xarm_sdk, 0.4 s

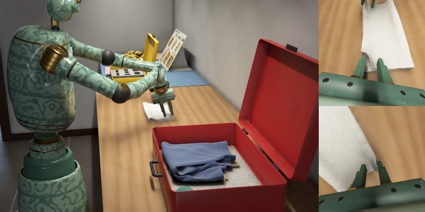R 618 -91 33, 26 -1 -96, 92 -31 25, 28. L 629 149 34, -2 -71 -70, -93 27 -24, 28. Base. Camera 165 -2096 731, 19 93 -30, 98 -20 -2
right.set_servo_cartesian([617.6, -90.7, 33.1, 165.3, -4.0, 72.5])
right.set_gripper_position(214)
left.set_servo_cartesian([629.3, 149.4, 34.0, -161.1, -41.9, -118.8])
left.set_gripper_position(213)
base.move(0.0, 0.0, 0.0)

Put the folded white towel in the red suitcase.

right.set_servo_cartesian([630.6, -93.1, 34.3, 163.7, -5.0, 71.1])
left.set_servo_cartesian([640.2, 160.0, 35.9, -157.6, -38.4, -120.6])
